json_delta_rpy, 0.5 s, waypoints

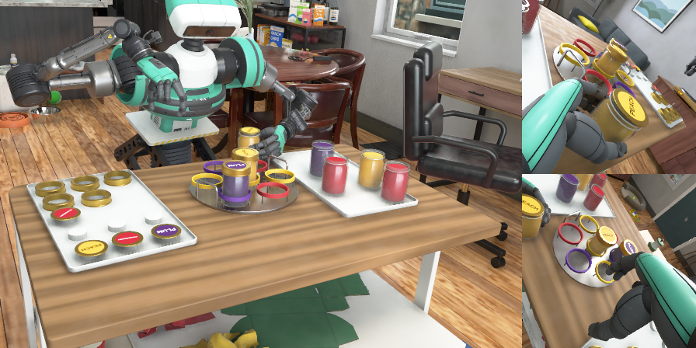R 384 -257 188, 3 1 -100, 91 42 3, 79, tips 15 0 124, 24 94 126, 6 93 125, -10 40 66, -21 39 60. L 419 2 53, -33 -91 -25, -94 35 -2, 59, tips 16 -10 124, 20 -85 125, 4 -85 125, -13 -85 121, -27 -81 109. Base. Camera 1612 -965 580, -70 60 -37, 63 77 6

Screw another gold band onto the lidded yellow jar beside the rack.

{"right": {"position": {"x": -16.7, "y": -115.4, "z": -60.0}, "rotation": {"roll": -0.6, "pitch": 0.5, "yaw": 5.2}, "thumb": {"thumb_x": 0.0, "thumb_y": -0.2, "thumb_z": 0.0}, "index": {"index_x": 0.0, "index_y": -0.3, "index_z": 0.0}, "middle": {"middle_x": 0.0, "middle_y": 0.2, "middle_z": 0.0}, "ring": {"ring_x": 0.0, "ring_y": 0.0, "ring_z": -0.5}, "little": {"little_x": 0.3, "little_y": 0.0, "little_z": 0.1}}, "left": {"position": {"x": 1.1, "y": -0.4, "z": -1.3}, "rotation": {"roll": -0.4, "pitch": 0.5, "yaw": 0.3}, "grip": 0.47, "thumb": {"thumb_x": 0.0, "thumb_y": -41.0, "thumb_z": -11.0}, "index": {"index_x": 0.5, "index_y": 22.6, "index_z": -3.0}, "middle": {"middle_x": 0.5, "middle_y": 13.3, "middle_z": -2.3}, "ring": {"ring_x": 0.7, "ring_y": 6.6, "ring_z": -0.6}, "little": {"little_x": -1.3, "little_y": 0.2, "little_z": 0.1}}, "base": {"forward": 0.5, "left": -0.4, "turn_left": 0.0}}
